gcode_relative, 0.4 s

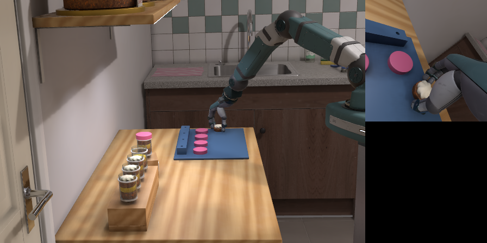R 208 -681 24, 0 0 -100, 19 -98 0, 49, tips 15 15 124, 21 78 125, 4 79 125. Base. Camera 1238 1236 643, -40 -88 -26, -91 42 -3

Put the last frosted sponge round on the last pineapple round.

G91 G1 X0.0 Y0.0 Z0.0 A0.0 B0.0 C0.0 S36.9
M100 (thumb) 0.0 6.2 0.0
M100 (index) 0.5 -6.4 0.0
M100 (middle) 0.0 -8.3 0.0
